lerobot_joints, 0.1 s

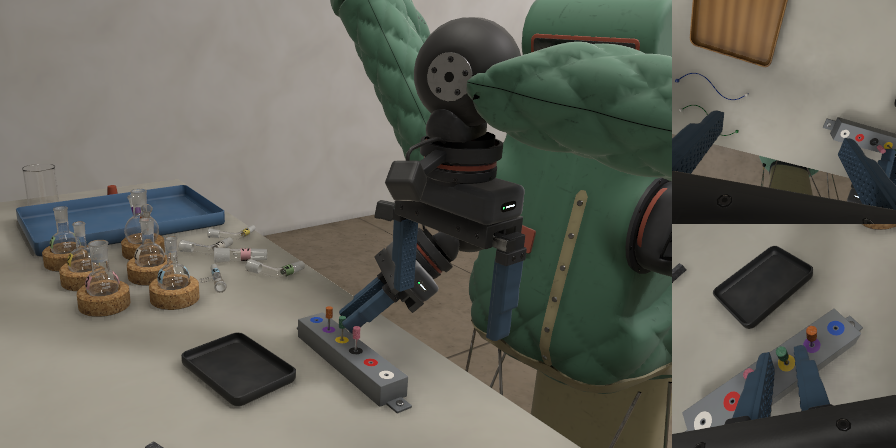R joints 146 6 -128 140 -96 74 -30, 526 -30 64, 65 -37 -67, -48 -88 1, 21. L joints 119 53 -94 120 -65 98 -112, 606 212 212, 0 0 -100, 0 -100 0, 110. Torso joints 466. Camera 1018 578 474, -57 -75 -33, -80 60 2
{"right_j1.pos": 145.7, "right_j2.pos": 5.7, "right_j3.pos": -127.6, "right_j4.pos": 140.2, "right_j5.pos": -96.3, "right_j6.pos": 74.1, "right_j7.pos": -29.7, "right_grip.pos": 19, "left_j1.pos": 119.4, "left_j2.pos": 53.0, "left_j3.pos": -93.7, "left_j4.pos": 119.6, "left_j5.pos": -65.1, "left_j6.pos": 98.3, "left_j7.pos": -112.1, "left_grip.pos": 100, "t1.pos": 466.3}

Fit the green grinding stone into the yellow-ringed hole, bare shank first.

{"right_j1.pos": 148.2, "right_j2.pos": 6.7, "right_j3.pos": -126.0, "right_j4.pos": 140.1, "right_j5.pos": -93.3, "right_j6.pos": 74.0, "right_j7.pos": -32.2, "right_grip.pos": 19, "left_j1.pos": 119.4, "left_j2.pos": 53.0, "left_j3.pos": -93.7, "left_j4.pos": 119.7, "left_j5.pos": -65.1, "left_j6.pos": 98.3, "left_j7.pos": -112.1, "left_grip.pos": 100, "t1.pos": 466.9}
